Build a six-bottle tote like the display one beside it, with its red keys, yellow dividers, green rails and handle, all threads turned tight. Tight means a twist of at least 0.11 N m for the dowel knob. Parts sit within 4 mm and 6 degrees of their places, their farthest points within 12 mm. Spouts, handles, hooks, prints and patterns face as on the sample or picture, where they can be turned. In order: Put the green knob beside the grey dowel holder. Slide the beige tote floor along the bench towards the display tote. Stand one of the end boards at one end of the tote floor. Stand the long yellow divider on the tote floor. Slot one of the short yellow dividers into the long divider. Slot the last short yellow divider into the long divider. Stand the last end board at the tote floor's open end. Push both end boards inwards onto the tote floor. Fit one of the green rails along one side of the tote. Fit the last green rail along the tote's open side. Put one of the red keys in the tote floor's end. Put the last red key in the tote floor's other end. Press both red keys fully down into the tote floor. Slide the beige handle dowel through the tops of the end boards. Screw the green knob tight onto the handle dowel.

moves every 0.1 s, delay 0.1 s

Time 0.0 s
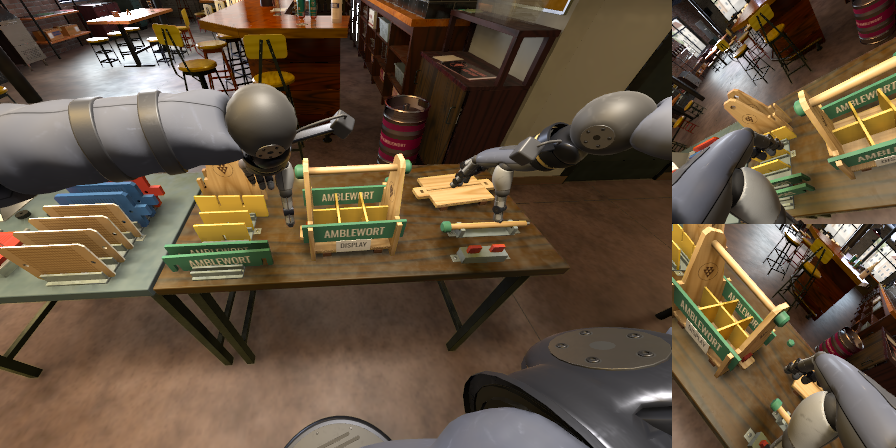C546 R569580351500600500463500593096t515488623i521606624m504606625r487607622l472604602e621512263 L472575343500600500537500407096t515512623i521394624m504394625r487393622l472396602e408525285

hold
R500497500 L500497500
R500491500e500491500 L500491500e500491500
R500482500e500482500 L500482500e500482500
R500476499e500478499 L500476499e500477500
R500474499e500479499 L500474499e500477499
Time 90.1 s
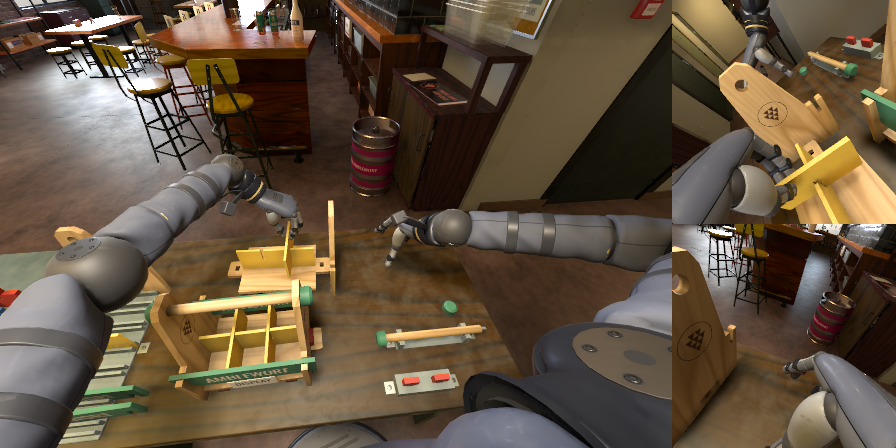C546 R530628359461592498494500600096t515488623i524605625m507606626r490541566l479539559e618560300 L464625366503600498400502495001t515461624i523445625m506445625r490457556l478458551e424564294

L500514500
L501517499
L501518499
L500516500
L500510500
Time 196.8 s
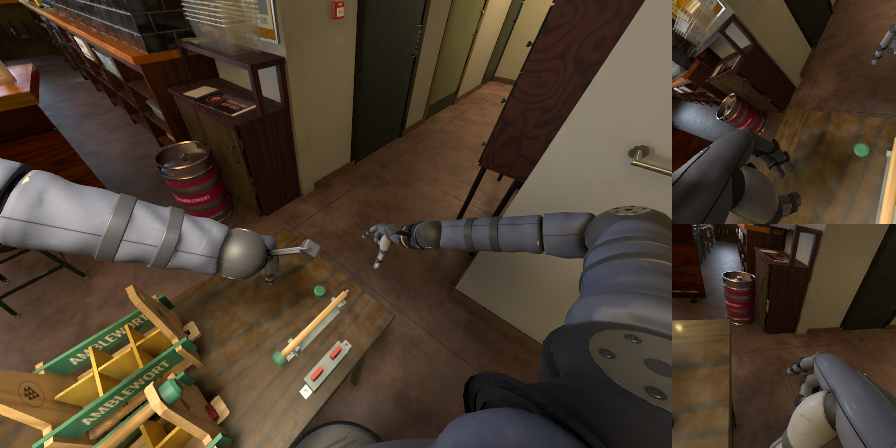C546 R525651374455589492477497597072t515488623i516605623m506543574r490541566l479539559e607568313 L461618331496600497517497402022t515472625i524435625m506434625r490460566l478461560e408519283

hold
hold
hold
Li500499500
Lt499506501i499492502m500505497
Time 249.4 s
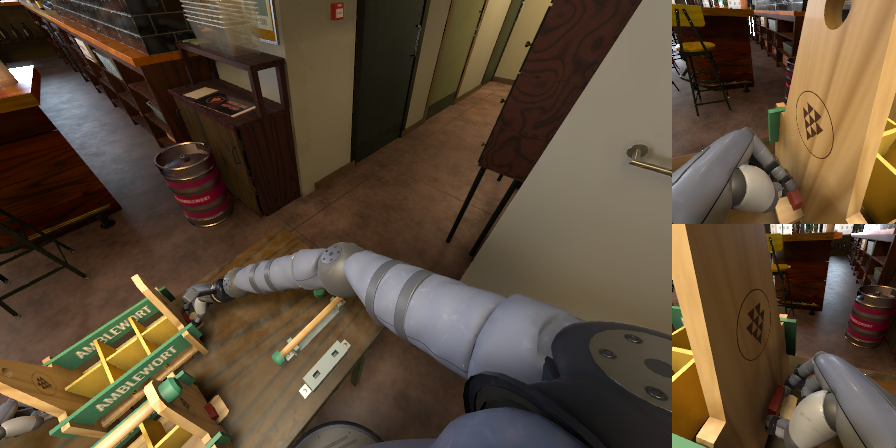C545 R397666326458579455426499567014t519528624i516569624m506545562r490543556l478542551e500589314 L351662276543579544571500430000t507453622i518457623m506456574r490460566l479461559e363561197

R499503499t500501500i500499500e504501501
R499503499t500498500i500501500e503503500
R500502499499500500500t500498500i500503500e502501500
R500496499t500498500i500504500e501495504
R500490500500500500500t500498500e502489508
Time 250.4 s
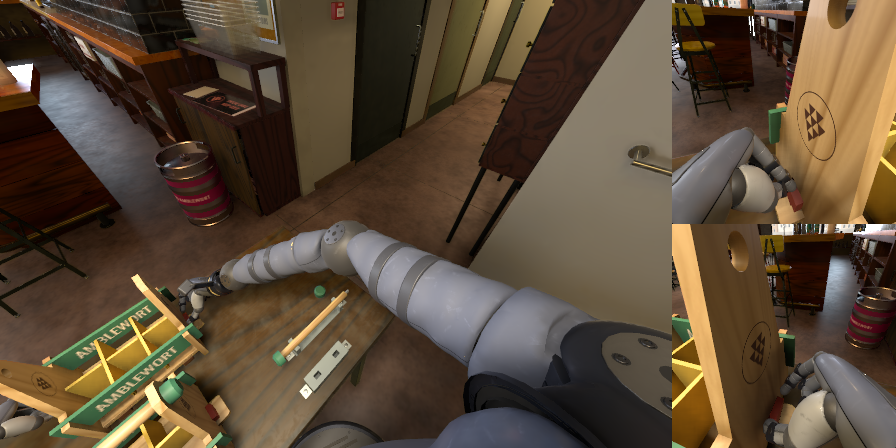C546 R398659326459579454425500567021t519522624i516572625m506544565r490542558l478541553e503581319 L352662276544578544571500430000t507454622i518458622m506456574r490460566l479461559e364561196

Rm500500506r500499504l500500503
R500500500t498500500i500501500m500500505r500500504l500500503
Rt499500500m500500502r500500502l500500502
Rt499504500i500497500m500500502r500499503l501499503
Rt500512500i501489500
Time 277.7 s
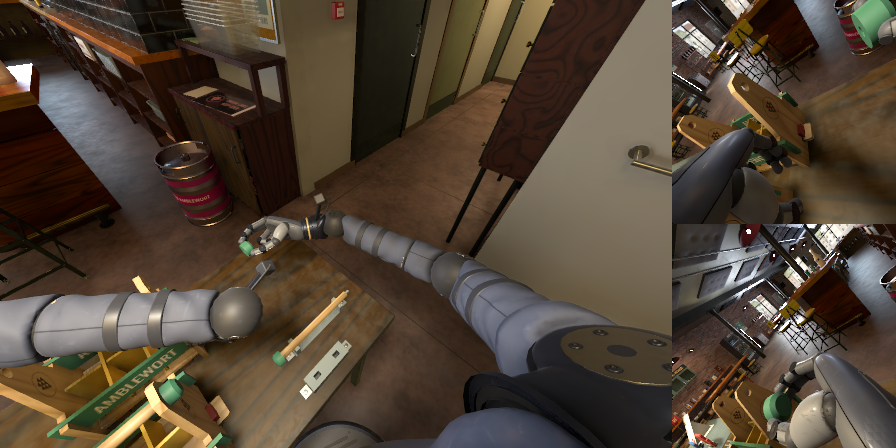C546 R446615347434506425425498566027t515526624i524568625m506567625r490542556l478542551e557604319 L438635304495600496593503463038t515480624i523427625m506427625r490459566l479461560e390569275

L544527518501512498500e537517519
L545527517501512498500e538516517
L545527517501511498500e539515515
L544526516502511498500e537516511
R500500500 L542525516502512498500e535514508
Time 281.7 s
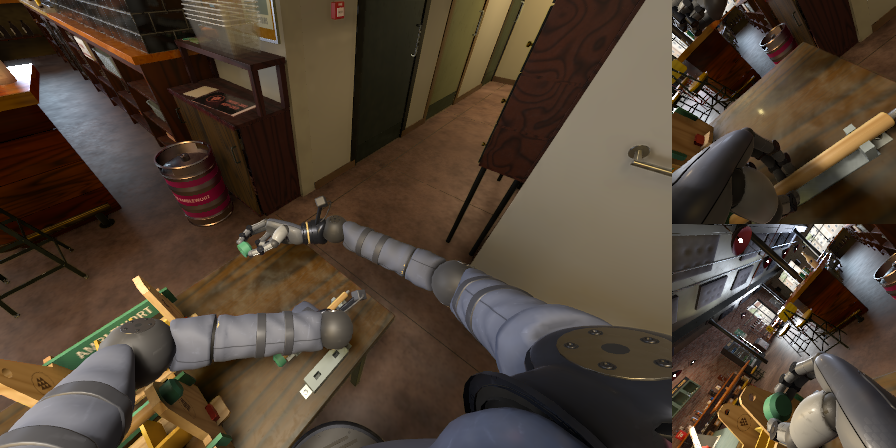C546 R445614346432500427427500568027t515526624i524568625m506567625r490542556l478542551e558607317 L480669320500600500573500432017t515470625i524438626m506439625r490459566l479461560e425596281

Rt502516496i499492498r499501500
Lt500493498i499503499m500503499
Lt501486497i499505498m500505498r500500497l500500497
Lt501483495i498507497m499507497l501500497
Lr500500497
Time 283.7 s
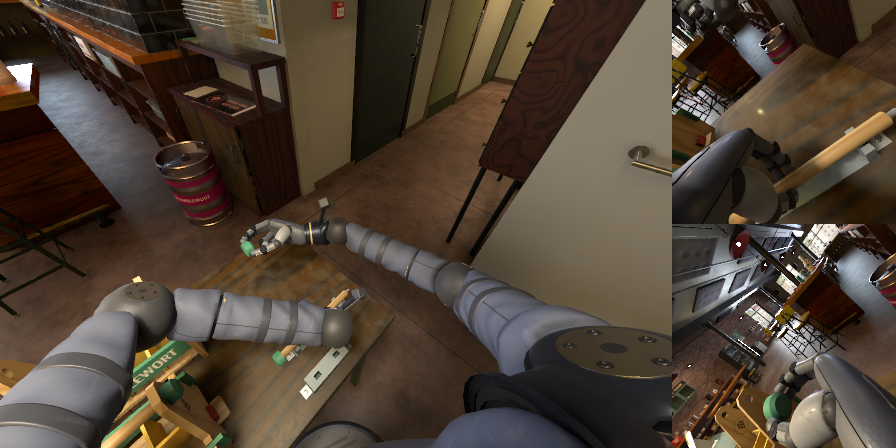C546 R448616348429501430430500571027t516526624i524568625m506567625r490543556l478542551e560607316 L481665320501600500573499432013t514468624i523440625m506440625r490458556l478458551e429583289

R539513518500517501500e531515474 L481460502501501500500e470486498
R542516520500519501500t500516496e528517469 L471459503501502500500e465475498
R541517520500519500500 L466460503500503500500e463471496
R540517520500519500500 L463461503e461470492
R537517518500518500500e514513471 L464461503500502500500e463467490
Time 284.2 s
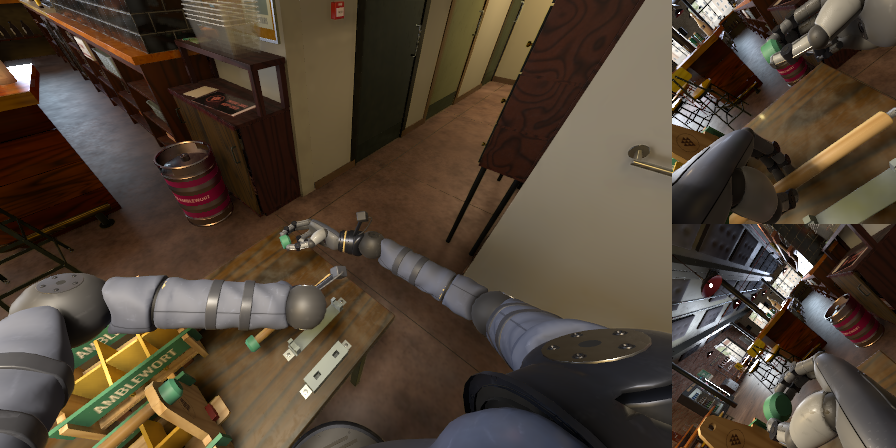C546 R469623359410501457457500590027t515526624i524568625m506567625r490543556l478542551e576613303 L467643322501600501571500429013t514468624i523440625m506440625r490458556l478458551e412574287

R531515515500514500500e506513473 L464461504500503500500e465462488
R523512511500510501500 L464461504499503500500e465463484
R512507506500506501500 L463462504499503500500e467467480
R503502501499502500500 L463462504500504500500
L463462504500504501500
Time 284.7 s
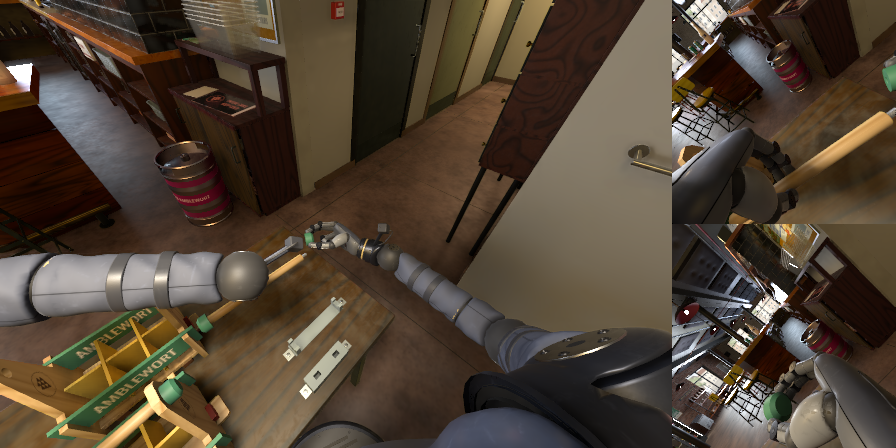C546 R481629366403500476476500597027t515526624i524568625m506567625r490543556l478542551e580619292 L448623324501600500567499426013t514468624i523440625m506440625r490458556l478458551e392556279

L463462504500505500500
L462463505500505500500
L461464506500506500500
L459467507500507500500
L457470508500508500500
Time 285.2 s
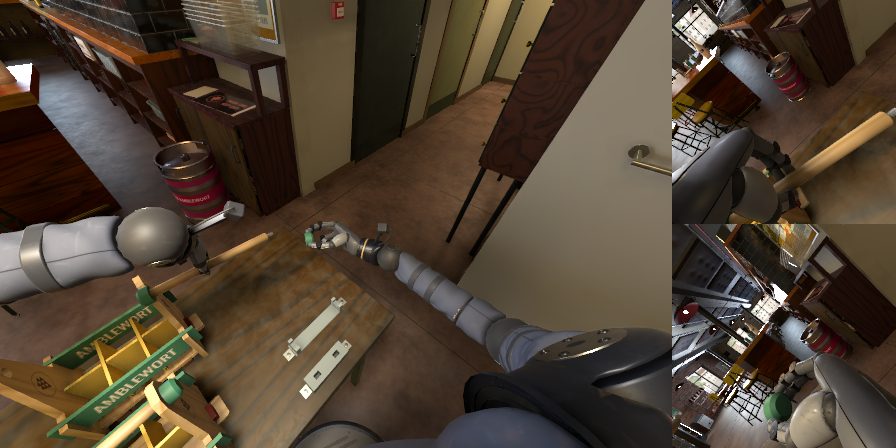C546 R481629366403500475475500597027t515526624i524568625m506567625r490543556l478542551e580618292 L427603326501600500559500419013t514468624i523440625m506440625r490458556l478458551e376544262

L454475508500509501500
L452479509500510501500
L451487511500510500500
L449493512500511500500
L448499512500511500500
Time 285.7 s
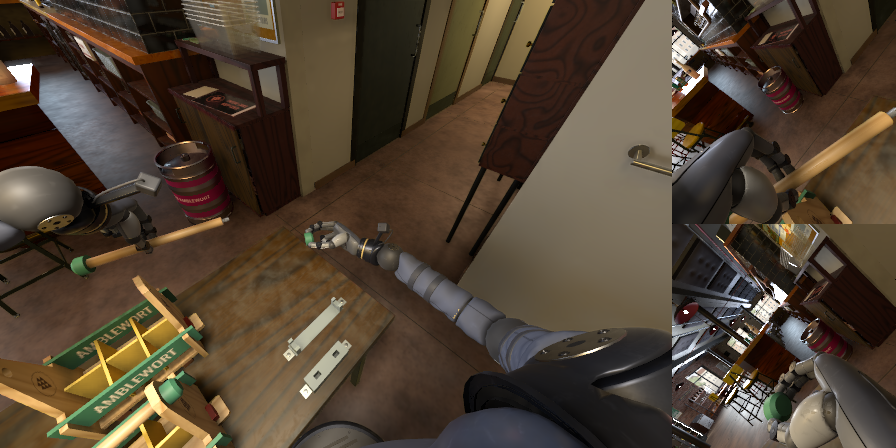C546 R481629366403500475475500597027t515526624i524568625m506567625r490543556l478542551e580618292 L402592332501600500544499410013t514468624i523440625m506440625r490458556l478458551e367541243

L448502511501510500500e494504481
L451505510501510500500e496504487
R500500500 L454505510501509501500e498503494
L463505508500506501500e499504497
L473504505500504500500
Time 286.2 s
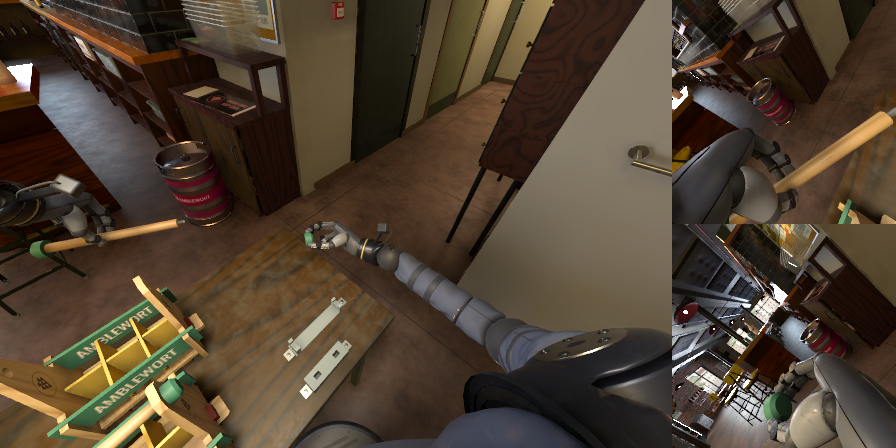C546 R481630366403500475475500597027t515526624i524568625m506567625r490543556l478542551e580618292 L375594337501600500528500404013t514468624i523440625m506440625r490458556l478458551e364544235

L486502503
hold
hold
hold
hold
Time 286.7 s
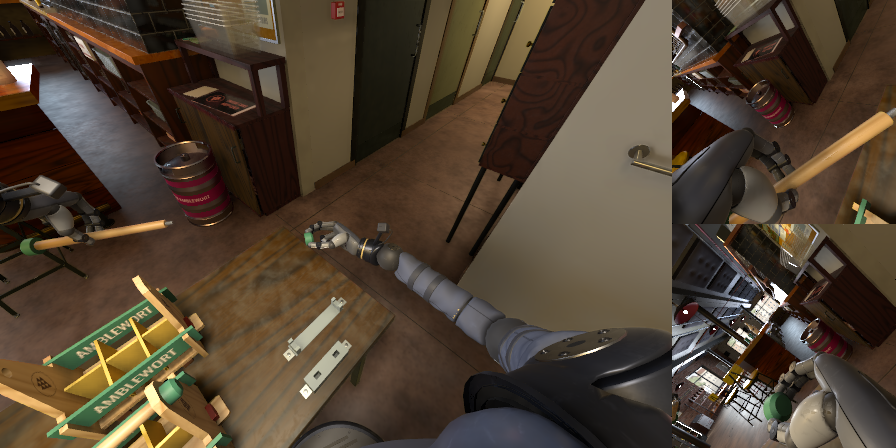C546 R481629366403500475475500597027t515526624i524568625m506567625r490543556l478542551e580618292 L370594338501600500525500403013t514468624i523440625m506440625r490458556l478458551e364545235

hold
B500500503
B500500513
Lt500486496r499499500 B500500527
R499499499 L499499498 B500500541
R497499499 B500500552
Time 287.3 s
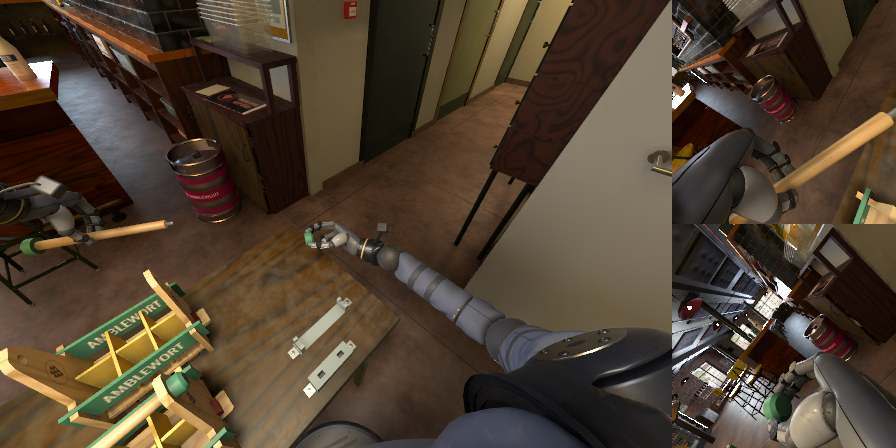C546 R481629366403500475475501597027t515526624i524568625m506567625r490543556l478542551e581618291 L370594338501600500525500403013t514468624i523440625m506439625r490458556l478458551e364545236

L497500498 B500500562
B500500569
B500500573
R500500499 B500500575
L500499499 B500500574
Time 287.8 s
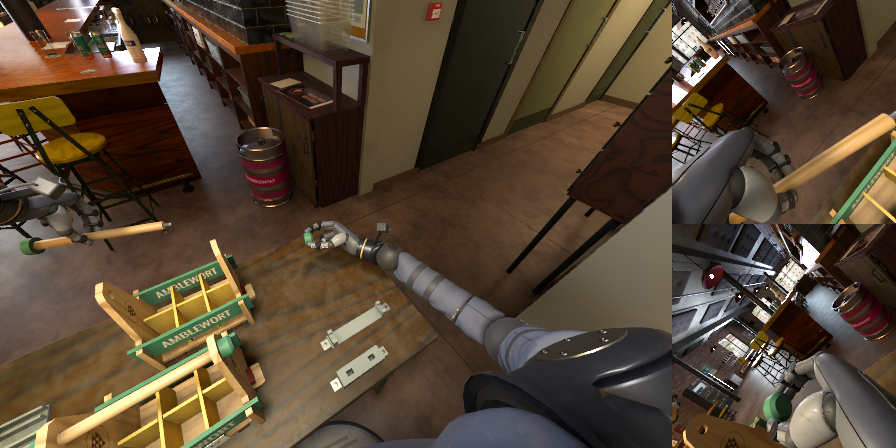C546 R480629366403500475475500597027t515526624i524568625m506567625r490543556l478542551e582618290 L370595338501600500525500403013t514468624i523440625m506439625r490457556l478458551e364545238

B500500570
Rt502515496i499491497 B500500564
B500500555
L502499500 B500500544
R502500501 L502499501 B500500531
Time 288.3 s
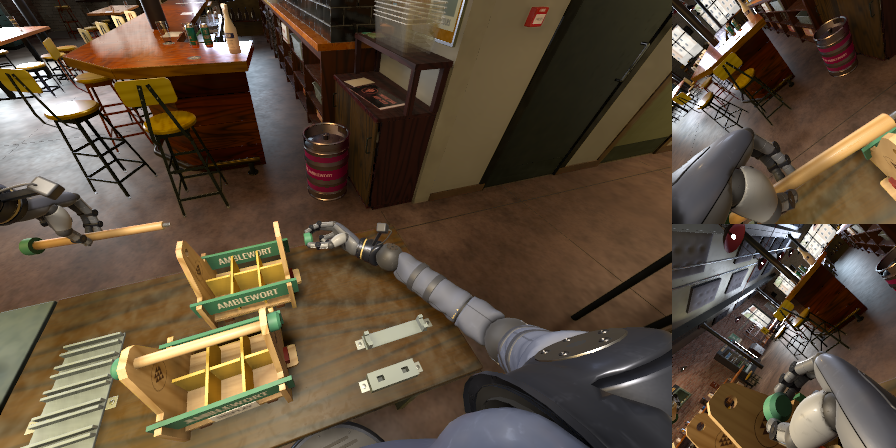C546 R480629366403500475475500597027t515525624i524567625m506567625r490543556l478542551e581618291 L370594338501600500525500403013t514468624i523440625m506439625r490457556l478458551e364545236

Rt501510498i499495499m499495499 L502500501 B500500517
R502500501 L502500502
R502500500 L503500502
R502500500t500511498
hold
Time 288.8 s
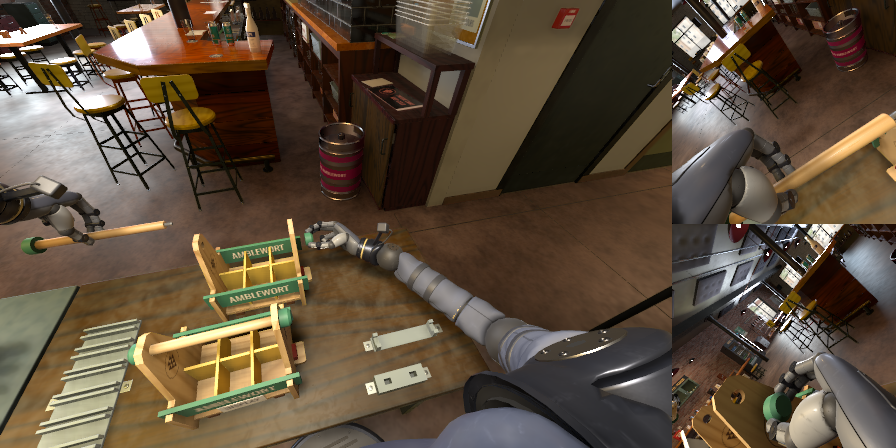C546 R481629366403500475475501597028t516525624i524568625m506567625r490543556l478542551e580618292 L370595338501600500525500403013t514468624i523440625m506439625r490457556l478458551e364545234

Lt502486496i500506498m500507497
hold
hold
L500499500
hold
hold
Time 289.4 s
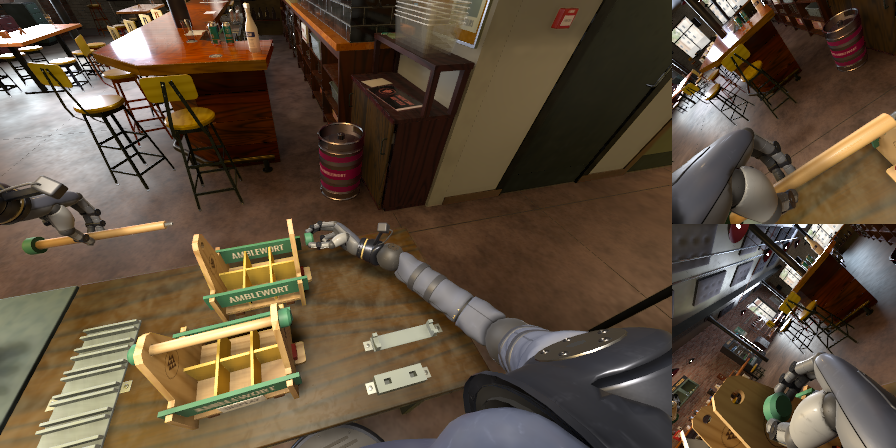C546 R481629366403500475475500597028t515525624i524568625m506567625r490543556l478542551e580618292 L370595338501600500525500403013t514468624i524440625m506439625r490457556l478458551e364545235

R494500496 L501513500
R489500494501501500500 L502527501
R491500495 L502538501500501501500
L502541501
R500500500 L502537501500500501500
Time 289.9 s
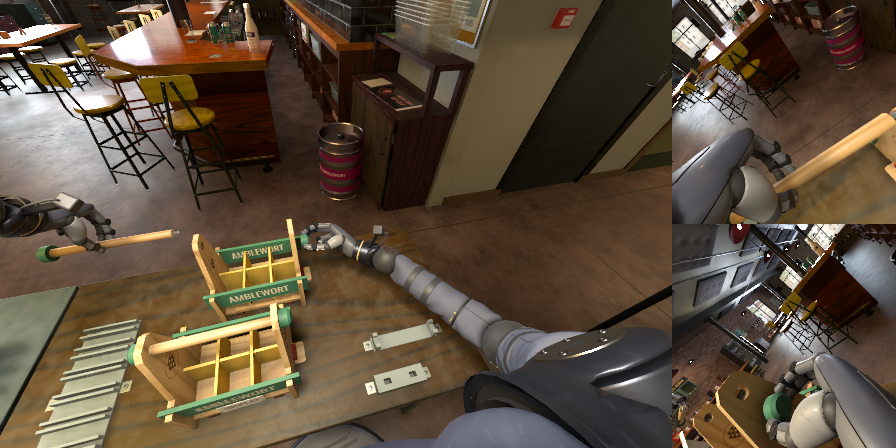C546 R478629365403500476476500597028t515525624i524568625m506567625r490543556l478542551e579619291 L371604339501600500525500403013t514468624i524440625m506439625r490457556l478458551e364549235

L502527501500500501500
L501514500
hold
hold
hold
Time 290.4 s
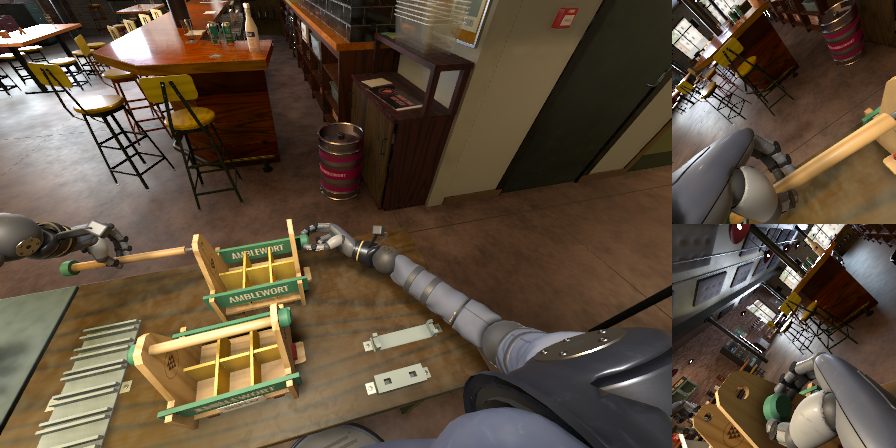C546 R478629365403501476476500597028t515525624i524568625m506567625r490543556l478542551e579619291 L371617339499600500524500403013t514468624i524440625m506439625r490457556l478458551e364553237

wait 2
L501499500
Le500496501
hold
Lt503485495
hold
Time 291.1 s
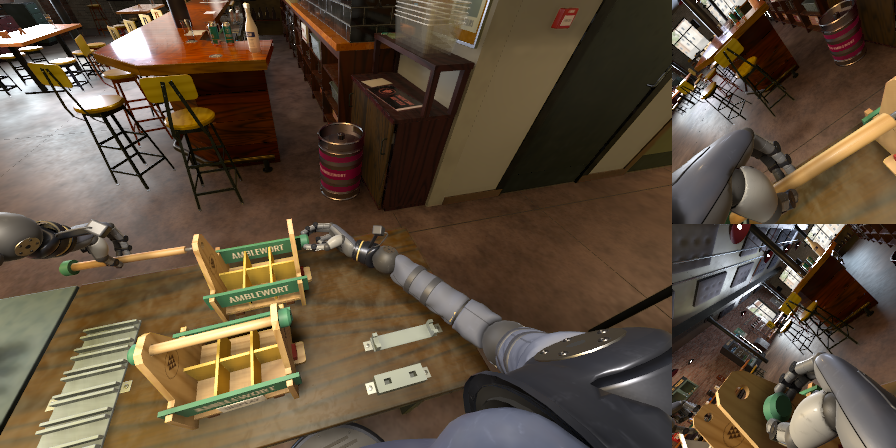C546 R478629365403501476476500597028t515525624i524568625m506567625r490543556l478542551e579619291 L371616339499600500524500403013t514468624i524440625m506439625r490457556l478458551e364552237

hold
R496500499 L505500504
R493500498 L511501507
R492500498499500501500 L514501506
R492500499t499511498m501494498 L513500504
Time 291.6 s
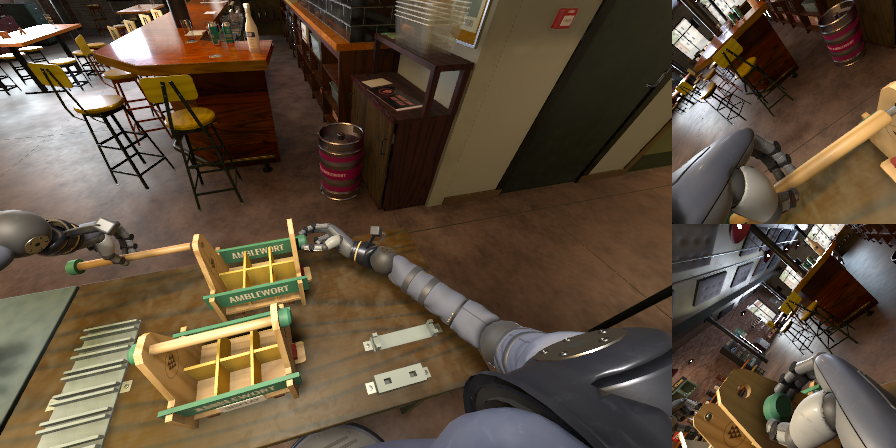C546 R476629364403501476476500597028t515525624i524568625m506567625r490543556l478542551e578620291 L374617341499600500524500403013t515467624i524439625m506439625r490457556l478458551e365552239

L511499502
L508499501
L505500501
hold
Rt501514497i499494499
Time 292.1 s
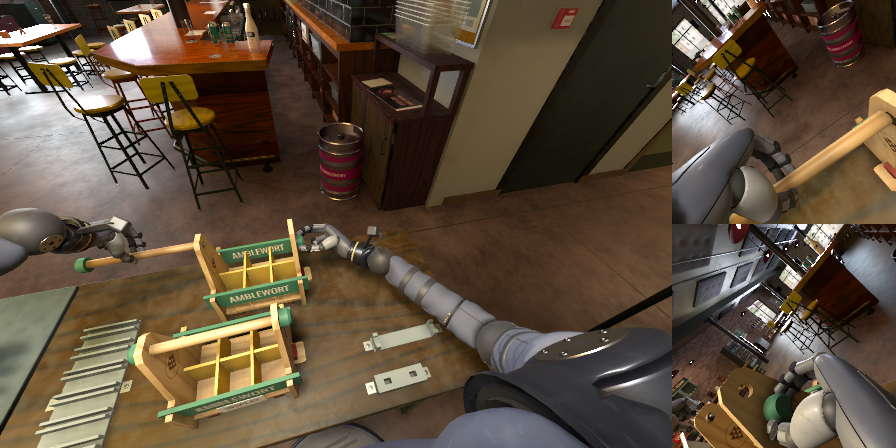C546 R474629364403500476476500597028t514525625i524568625m507567625r490543556l478542551e577620292 L378617342499600500525500403013t515467624i524439625m506439625r490457556l478458551e366553241

Rt501515496i499493498m500493497
Rt502517495i499492498m499492497 L502499500
L497499499
Rt502516496 L491499497
Rm500492497 L487500496
L487500496
L491500498t501486496i498507498
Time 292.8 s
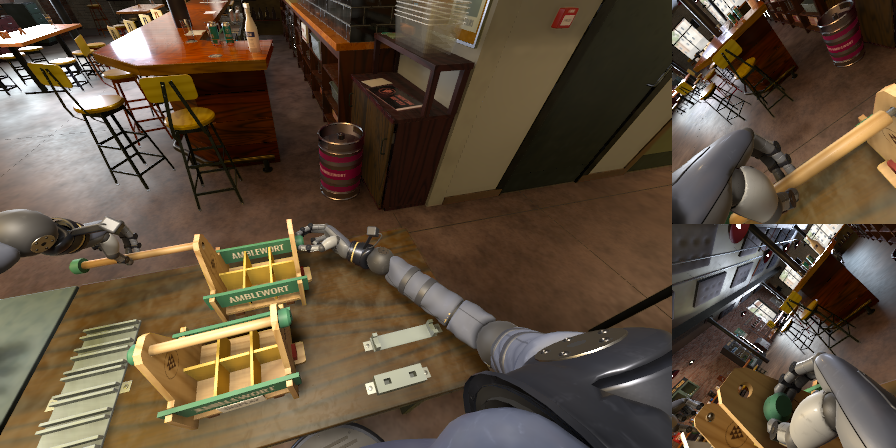C546 R474630364403500476476500597027t515525624i524567625m506567625r490543556l478542551e576620291 L375616341499600500524500403013t515467624i524439625m506439625r490457556l478458551e365553239

hold
R500500500
hold
L501499499
L505499497
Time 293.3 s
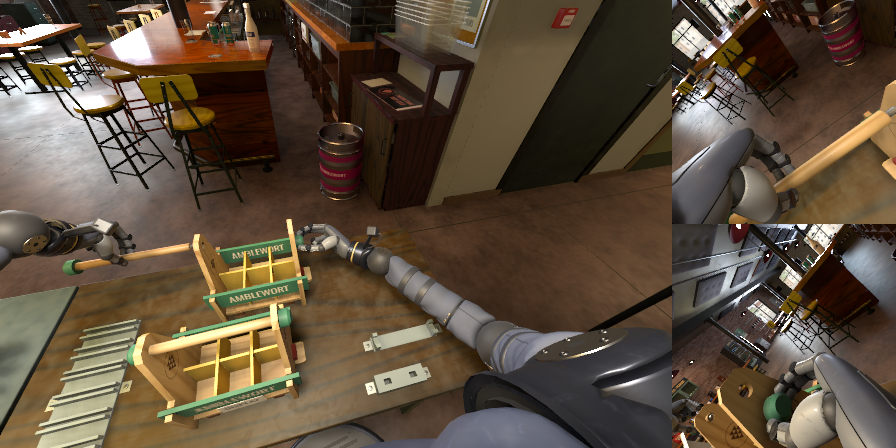C546 R474630364403500476476500597027t515525624i524567625m506567625r490543556l478542551e576620291 L373617340499600500524500403013t515467624i524439625m506440625r490457556l478458551e365553239

L510499496
L513499499
L513499501
L511500502
L508500502e501497504
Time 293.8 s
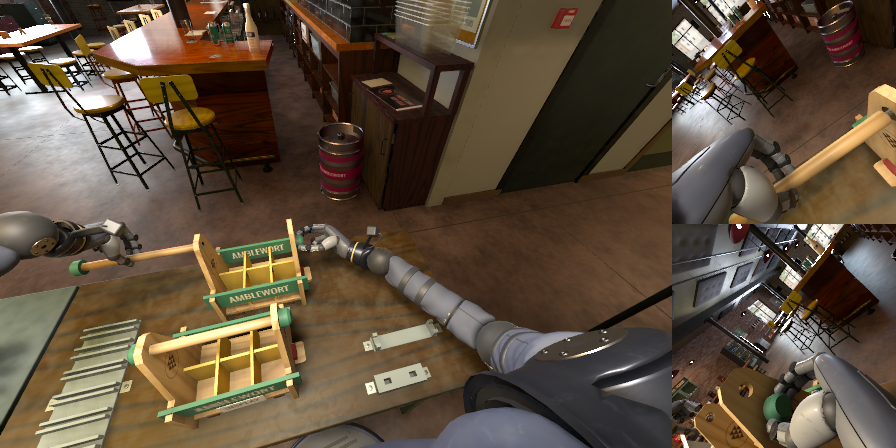C546 R474629364403500476476500597027t515525624i524567625m506567625r490543556l478542551e576620292 L378616340499600500524500403013t515468624i524439625m506440625r490457556l478458551e365553239

L504500501
hold
hold
L510499503
L521499506
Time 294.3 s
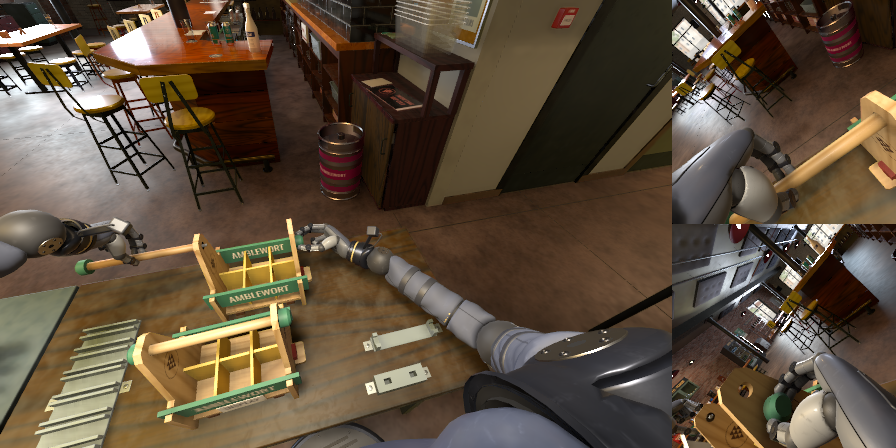C546 R474629364403500476476500597027t515525624i524567625m506567625r490543556l478542551e576620292 L380616340499600500524500403013t515468624i524439625m506440625r490457556l478458551e365552240

L527500507500501500500
L527500507
L527499507
L526499506e507497517
L527500506
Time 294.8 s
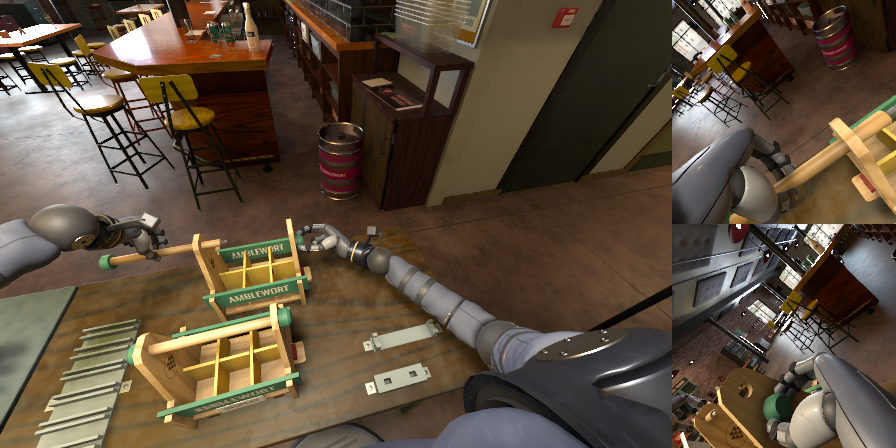C546 R474629364403500476476500597027t515525624i524567625m506567625r490543556l478542551e576620291 L392616344499600500524500403013t515468624i524439625m506439625r490457556l478458551e368553246

L527499507500501500500
L525500506
L520500505
L512500503t500486496
hold
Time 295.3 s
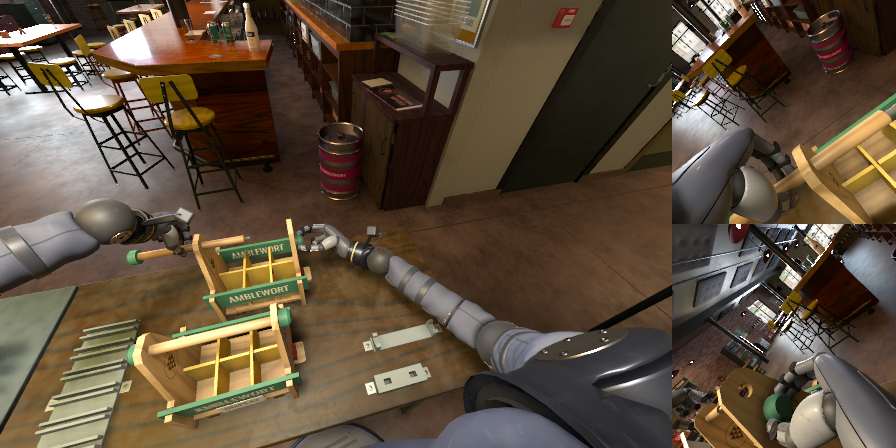C546 R474629364403500476476500597027t515525624i524567625m506567625r490543556l478542551e576620291 L406616347499600500523500403013t515468624i524439625m506440625r490457556l478458551e371553254

hold
hold
hold
hold
L500500499
hold
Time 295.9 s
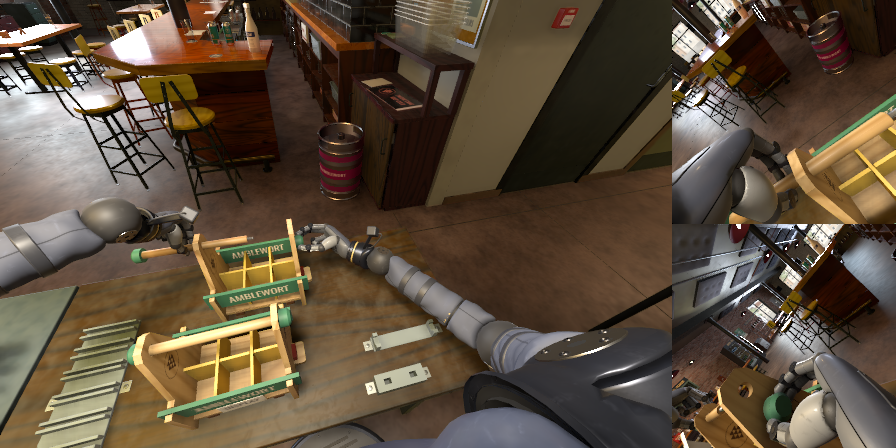C546 R474629364403500476476500597027t515525624i524567625m506567625r490543556l478542551e576620291 L407616348500600500523500403013t514468624i524439625m506439625r490457556l478458551e372553255

hold
hold
Lt500493498i500503499m500504498
Lt500501500i500501500m500501500
Lt500502500i500498500m500499500
Lt500503500i500497500m500497500
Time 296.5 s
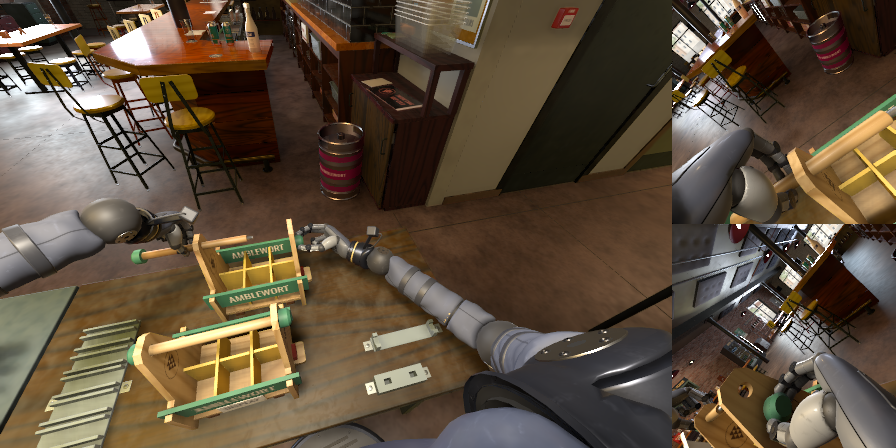C546 R474629364403500476476500597027t515525624i524567625m506567625r490543556l478542551e576620291 L407616347500600500523500403014t514468624i524439625m506439625r490457556l478458551e372553255

Lt500503500i500496500m500496500
Lt500507500i500492500m500492500r500501502l500501501
Lt500511500i500489500m500489500r501503503l501502505
Lr500502506l500501504
Lt501506500m500494500r500501504l501502504
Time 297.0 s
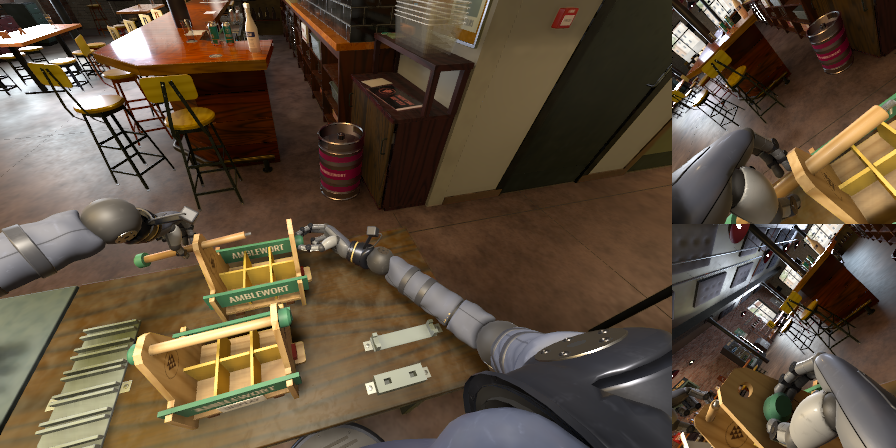C546 R474629364403500476476500597027t515525624i524567625m506567625r490543556l478542551e576620292 L407616347500600500523500403031t514476625i524430626m506431625r490459558l478460552e372553255

Li500498500l501501504
Lr500500502l501501504
Lr500500502l500499503
Lr500500502l500500502
Lr500500502
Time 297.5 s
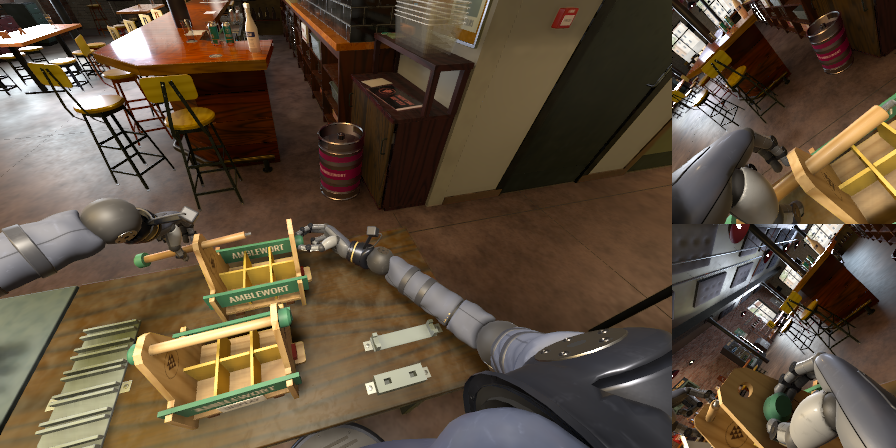C546 R474629364403500476476500597027t515525624i524567625m506567625r490543556l478542551e576620292 L407616347500600500523500403042t515482625i524425626m506425625r490460563l478461559e372553255

Lr500500502
Lr500500502
hold
L500494500t500497500i500502500
L500483500t500492499i500504500m500503500r500500499l500499499
L502472500t500497500i500502500m500501500r500500501l501500500
L505466501t500493499i499504500m500504500r500500499l501500499
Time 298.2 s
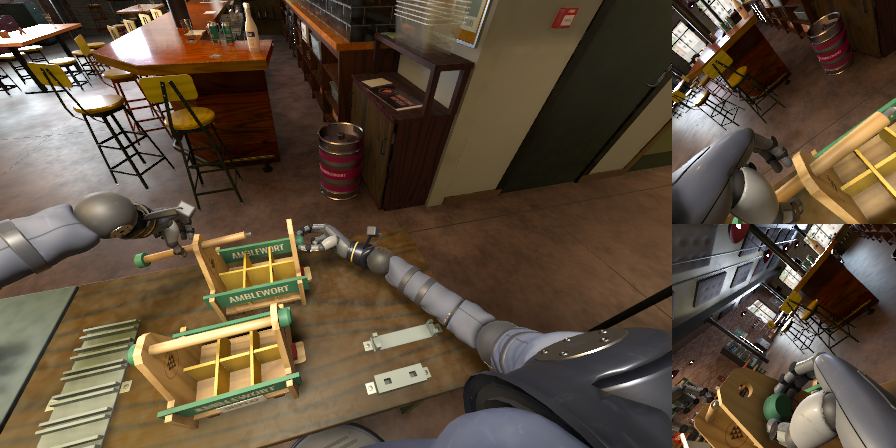C546 R474629364403500476476500597027t515525624i524567625m506567625r490543556l478542551e576620291 L407611347500600500523500403036t515478624i524428626m506426625r490460565l478461559e371552254

L513472503500500497500t500503500i500499500m500500501r500500501l500500501e503487505
L526485506501500494500e506493510
R500500500t503516496i498492498 L531500507502499493500m500499500e507501512
L528511507501499494500
L519518505501499495500
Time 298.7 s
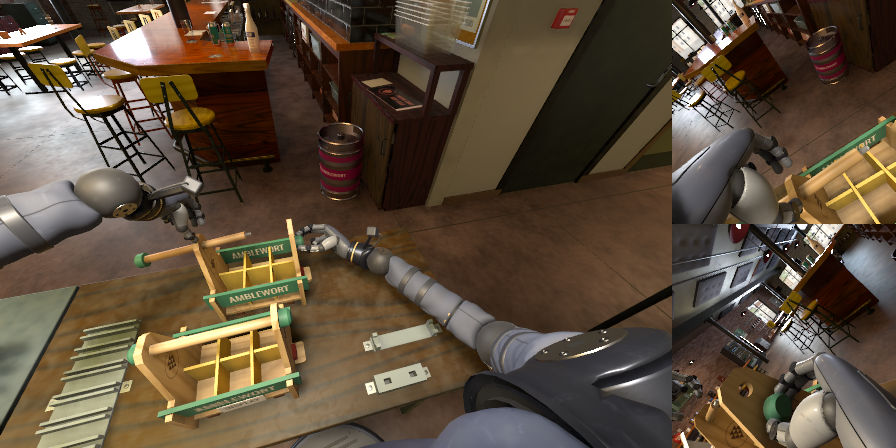C546 R474630364403500476476500597027t516525624i524567625m506567625r490543556l478542551e576620291 L418603350507600502524500403038t515480624i524427626m506427625r490460566l478461560e373548258

Rt501514496i499493498m500494498 L509523502
Rt500511498i499494499m500496499 L501523499
L499520499
L500514500
Rt500512497
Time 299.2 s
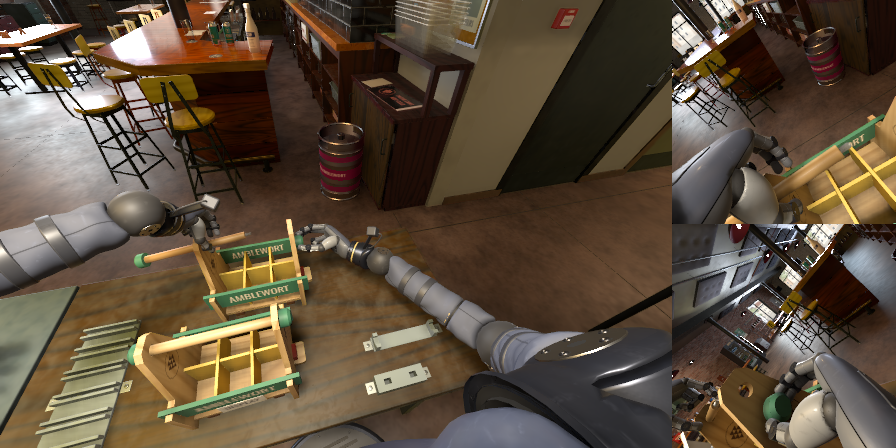C546 R474629364403500476476500597028t516525625i523568625m506567625r490543556l478542551e576620292 L422614351511599503524500403038t515480624i524427626m506427625r490460566l478461560e375554261

hold
L500500499
hold
hold
Lt500496500i500505500m500504500
Rt499511497 Lt500495500m500505500
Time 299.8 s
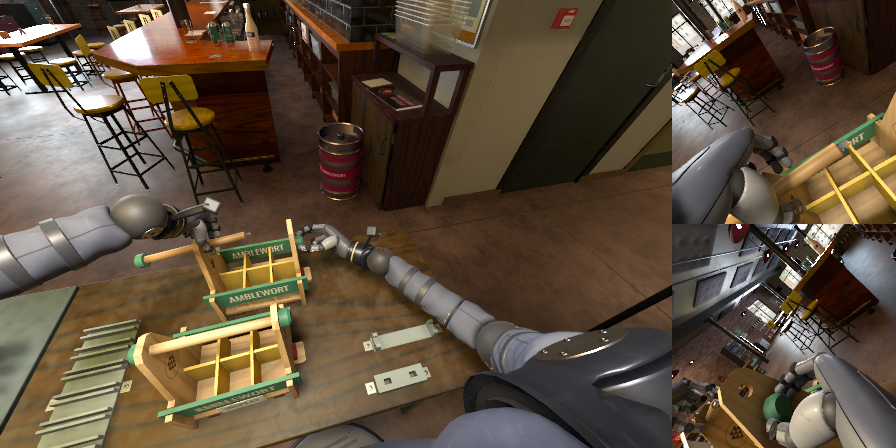C546 R474630364403500476476500597028t516525624i523568625m506567625r490543556l478542551e576620292 L422615351511599503524500403038t515480624i524427626m506427625r490460566l478461560e375555261

Li500506500
Lt500496500i500506500m500505500
Lt500497500i500506500m500505500
Lt500497500i500506500m500505500
Lt500497500i500506500m500505500
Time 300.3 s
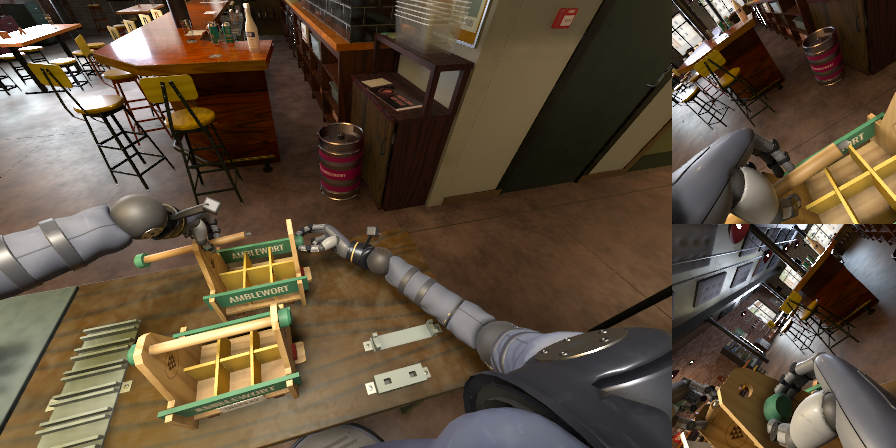C546 R474630364403500476476500597028t514525624i523568625m506567625r490543556l478542551e576620291 L422615351511599503524500403024t515474624i524436626m506434625r490460566l478461560e375555261

Lt500496500i500504500m500505500
Lt500496500i500500499m500505500
Lt500496500m500501500
Lt500501500i500502499m500501499
Lt500493498i499507499m500505498r500500499l501500499
